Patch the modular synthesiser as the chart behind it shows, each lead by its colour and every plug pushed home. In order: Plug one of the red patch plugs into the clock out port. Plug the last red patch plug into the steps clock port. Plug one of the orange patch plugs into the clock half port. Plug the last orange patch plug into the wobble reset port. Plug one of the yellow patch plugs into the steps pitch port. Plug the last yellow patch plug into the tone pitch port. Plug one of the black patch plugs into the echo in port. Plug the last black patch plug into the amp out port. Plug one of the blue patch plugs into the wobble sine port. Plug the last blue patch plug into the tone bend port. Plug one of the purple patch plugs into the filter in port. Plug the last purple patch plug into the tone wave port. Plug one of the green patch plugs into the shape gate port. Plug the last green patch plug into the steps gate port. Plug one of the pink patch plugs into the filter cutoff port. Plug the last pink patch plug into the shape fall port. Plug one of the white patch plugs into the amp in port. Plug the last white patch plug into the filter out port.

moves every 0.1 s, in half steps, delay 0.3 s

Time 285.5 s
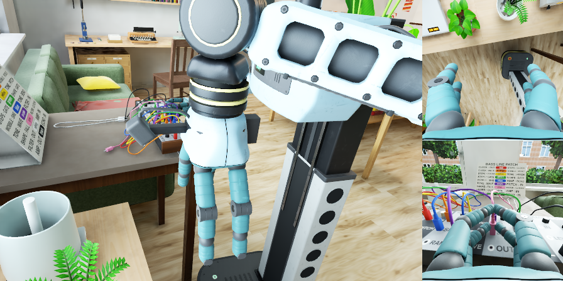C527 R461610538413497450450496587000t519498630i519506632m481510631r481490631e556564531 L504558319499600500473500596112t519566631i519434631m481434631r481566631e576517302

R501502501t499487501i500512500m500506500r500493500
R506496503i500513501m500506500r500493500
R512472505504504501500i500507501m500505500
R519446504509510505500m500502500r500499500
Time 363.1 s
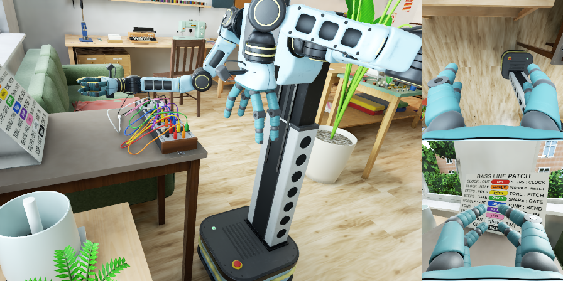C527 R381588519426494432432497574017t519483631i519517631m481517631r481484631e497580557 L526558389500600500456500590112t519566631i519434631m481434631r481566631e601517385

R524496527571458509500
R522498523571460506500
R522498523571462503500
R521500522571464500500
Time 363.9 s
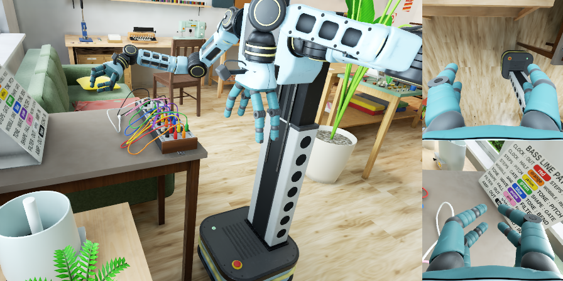C527 R391587526459547422414453517017t519483631i519516631m481517631r481484631e490571581 L526558389500600500456500590112t519566631i519434631m481434631r481566631e601517385

R521508522569482485500
R523508522569486482500
R523510522567490478500
R524512525566496474500
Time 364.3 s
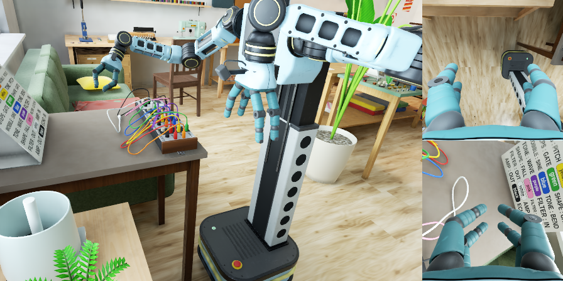C527 R394589530473577442411457485017t519483631i519516631m481517631r481484631e482561585 L526558389500600500456500590112t519566631i519434631m481434631r481566631e601517385

R525514526563502468500
R528516529557506468500
R534516534542506476500
R535516538525504485500
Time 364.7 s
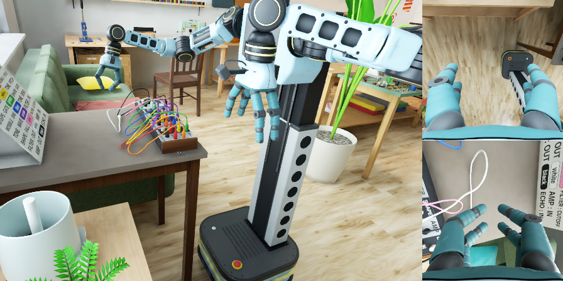C527 R398591535487596475408479467017t519483631i519516631m481517631r481484631e474554582 L526558389500600500456500590112t519566631i519434631m481434631r481566631e601517385

R529512530
hold
hold
hold
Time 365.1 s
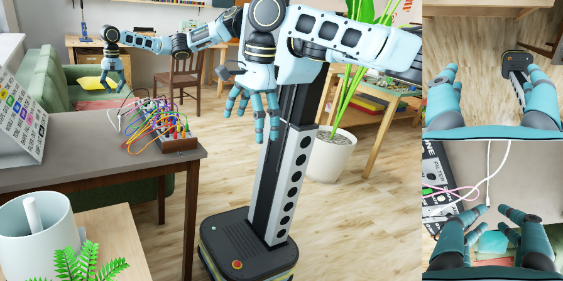C527 R403594541500600498405499468017t519483631i519516631m481517631r481484631e470551577 L526558389500600500456500590112t519566631i519434631m481434631r481566631e601517385

hold
R501498501
R502518504
R500556506
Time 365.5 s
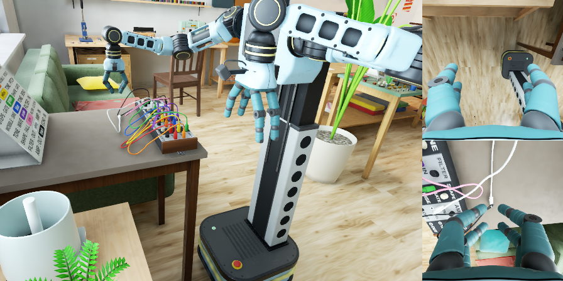C527 R404595542500600498405500468017t519483631i519516631m481517631r481484631e471551579 L526558389500600500456500590112t519566631i519434631m481434631r481566631e601517385

R499590507500498500500
R499606507
R502602504500498500500
R506590500
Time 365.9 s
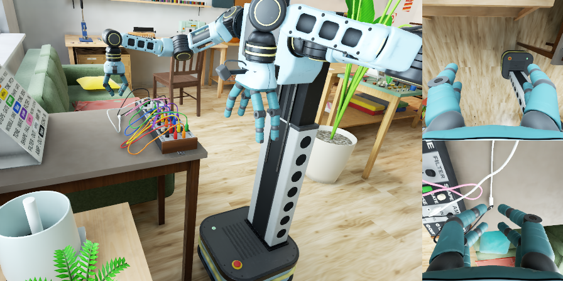C527 R404600542501600498405500468017t519483631i519516631m481517631r481484631e472552578 L526558389500600500456500590112t519566631i519434631m481434631r481566631e601517385

R511572494
R514550488
R515532487
R514520488
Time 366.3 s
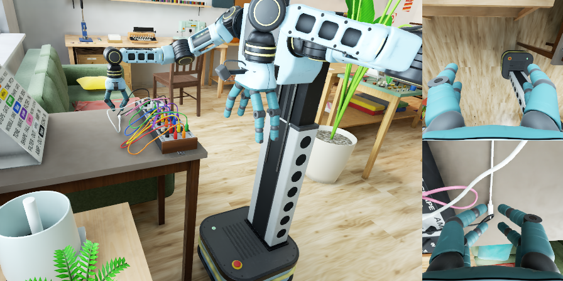C527 R404617543501600498406501467017t519483631i519516631m481517631r481484631e473556576 L526558389500600500456500590112t519566631i519434631m481434631r481566631e601517385

R511510491
hold
hold
R503500500
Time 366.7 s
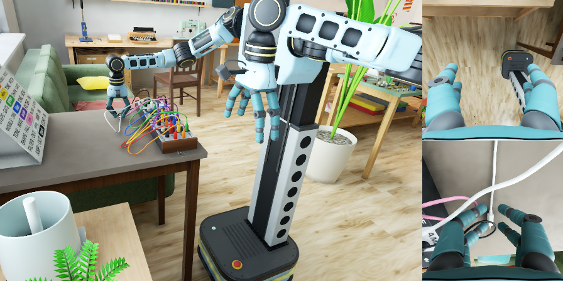C527 R406623541501600498406500467017t519483631i519516631m481517631r481484631e475559574 L526558389500600500456500590112t519566631i519434631m481434631r481566631e601517385

hold
hold
hold
R501496501
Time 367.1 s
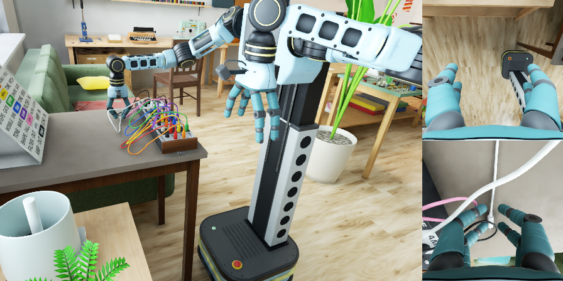C527 R407623540501600498406500467017t519483631i519516631m481517631r481484631e475559574 L526558389500600500456500590112t519566631i519434631m481434631r481566631e601517385

R497480503
R493460504
R490444505
R490438502
R496450499
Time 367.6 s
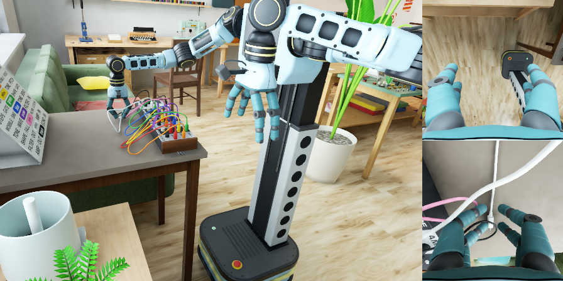C527 R407622540501600498406500467017t519483631i519516631m481517631r481484631e475559574 L526558389500600500456500590112t519566631i519434631m481434631r481566631e601517385

R501466496
R504484496
R506492497
hold
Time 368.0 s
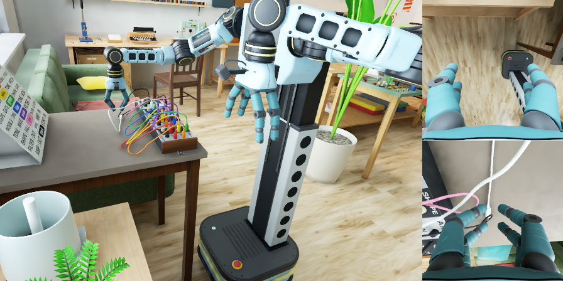C527 R405613540501600498406500467017t519483631i519516631m481517631r481484631e474557575 L526558389500600500456500590112t519566631i519434631m481434631r481566631e601517385

hold
hold
hold
hold
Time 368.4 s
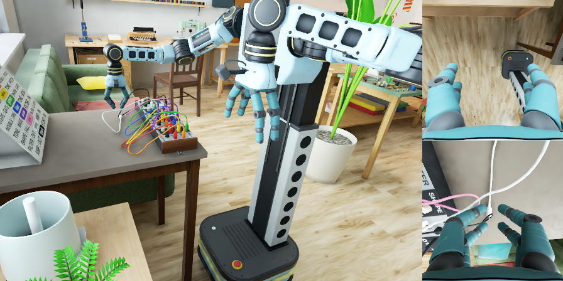C527 R406611539501600498406500467017t519483631i519516631m481517631r481484631e473557576 L526558389500600500456500590112t519566631i519434631m481434631r481566631e601517385

R500500500
R503508491500502500500
R505520483499506501500
R509532476499508501500
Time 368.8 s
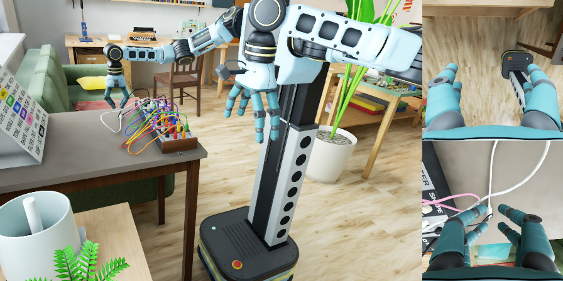C527 R406611539501600498406500467017t519483631i519516631m481517631r481484631e473557576 L526558389500600500456500590112t519566631i519434631m481434631r481566631e601517385

R509540476499510501500
R509546481
R510550490
R514546499
